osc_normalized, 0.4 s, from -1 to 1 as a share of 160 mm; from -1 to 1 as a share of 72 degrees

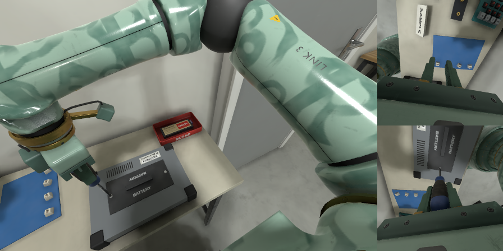R 399 95 196, 0 7 -100, -92 -39 -2, 29. L 443 364 169, 1 -2 -100, 100 0 1, 24. Base. Camera 166 -36 503, 61 -31 -73, -45 -89 0

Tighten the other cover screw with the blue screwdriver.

[0.005, 0.002, -0.001, 0.007, 0.004, -0.684, 0.99, 0.000, 0.000, 0.000, 0.000, 0.000, 0.000, 0.57, 0.000, 0.000, 0.000]
